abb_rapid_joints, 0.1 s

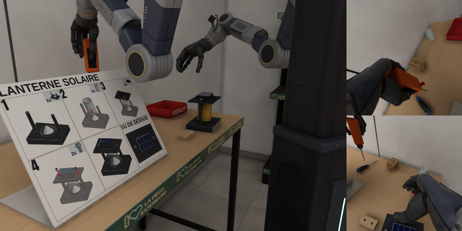R joints -3 32 3 75 41 -86 -23, 537 -47 241, -26 39 -88, 80 60 3, 68, tips 15 5 125, 21 88 125, 4 89 125, -12 89 122, -28 91 109. L joints 16 27 8 103 9 -94 -20, 510 333 302, 2 3 -100, -100 -2 -2, 36, tips 12 -23 124, 22 -73 125, 4 -75 126, -12 -66 122, -28 -68 110. Torso joints 806. Base. Camera -450 479 352, 87 -41 -26, -42 -91 0
T_ROB_R: MoveAbsJ [-2.6,32.0,3.2,74.6,40.7,-86.4,-23.0], vmax, fine, tool0;
T_ROB_R: g_MoveTo 68.1;
T_ROB_R: Set_thumb [15.2,5.3,124.8];
T_ROB_R: Set_index [20.8,87.9,125.3];
T_ROB_R: Set_middle [4.1,88.8,125.2];
T_ROB_R: Set_ring [-12.4,89.0,121.7];
T_ROB_R: Set_little [-27.6,91.0,108.6];
T_ROB_L: MoveAbsJ [16.1,27.3,8.1,103.2,9.2,-94.2,-20.1], vmax, fine, tool0;
T_ROB_L: g_MoveTo 36.0;
T_ROB_L: Set_thumb [11.6,-22.7,123.6];
T_ROB_L: Set_index [21.7,-72.9,125.5];
T_ROB_L: Set_middle [4.1,-74.5,126.0];
T_ROB_L: Set_ring [-12.3,-66.3,121.6];
T_ROB_L: Set_little [-27.9,-68.2,109.6];
Set_torso [805.7];
Set_base [0.0,0.0,0.0];

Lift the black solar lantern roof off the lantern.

T_ROB_R: MoveAbsJ [-1.3,28.5,1.0,80.2,35.9,-85.8,-26.8], vmax, fine, tool0;
T_ROB_R: g_MoveTo 68.2;
T_ROB_R: Set_thumb [15.3,4.9,124.8];
T_ROB_R: Set_index [20.8,87.7,125.3];
T_ROB_R: Set_middle [4.1,88.4,125.0];
T_ROB_R: Set_ring [-12.4,89.2,121.7];
T_ROB_R: Set_little [-28.0,90.5,108.4];
T_ROB_L: MoveAbsJ [13.0,32.1,6.7,94.5,0.7,-88.3,-10.2], vmax, fine, tool0;
T_ROB_L: g_MoveTo 21.0;
T_ROB_L: Set_thumb [15.4,-53.6,113.6];
T_ROB_L: Set_index [20.7,-54.0,120.5];
T_ROB_L: Set_middle [4.3,-62.9,122.2];
T_ROB_L: Set_little [-27.8,-68.1,109.6];
